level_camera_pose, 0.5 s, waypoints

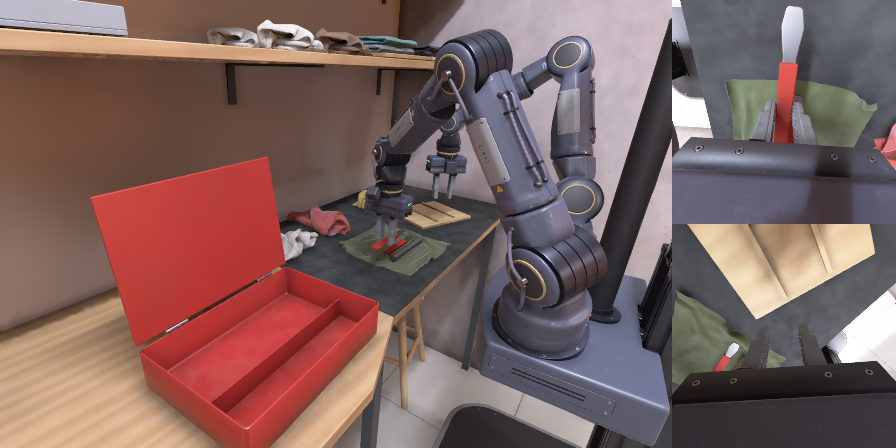R 343 355 1139, 0 100 0, 99 0 10, 34. L 136 396 881, 0 100 0, -79 0 62, 20. Base. Camera 471, 1 38 93, 100 -2 0
R586589535500600500599500510034 L534599470500600500421500562020 B500500500

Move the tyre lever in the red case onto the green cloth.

L544605492500600500421500561016
